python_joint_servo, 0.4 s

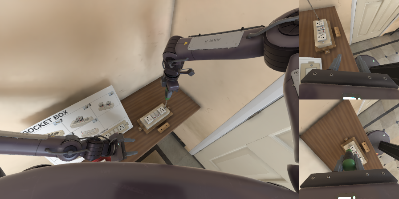R joints 103 9 -128 77 -57 20 -124, 544 -64 208, 0 0 -100, -97 -25 0, 29. L joints 59 68 -126 126 3 -15 -141, 275 96 112, 25 -62 -74, -94 -34 -4, 49. Torso joints 922. Base. Head 4 57. Camera 127 7 770, 55 4 -84, 7 -100 0
right.servo_j([1.800, 0.152, -2.242, 1.344, -0.992, 0.354, -2.170])
right.gripper.move(0.029)
left.servo_j([1.036, 1.191, -2.196, 2.202, 0.047, -0.270, -2.468])
left.gripper.move(0.049)
torso.move(0.922)
base.move(0.000, 0.000, 0.000)
head.move(0.070, 0.987)

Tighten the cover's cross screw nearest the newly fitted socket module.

right.servo_j([1.710, 0.200, -2.119, 1.306, -1.093, 0.263, -1.773])
right.gripper.move(0.000)
left.servo_j([1.035, 1.186, -2.196, 2.197, 0.048, -0.270, -2.466])
torso.move(0.923)
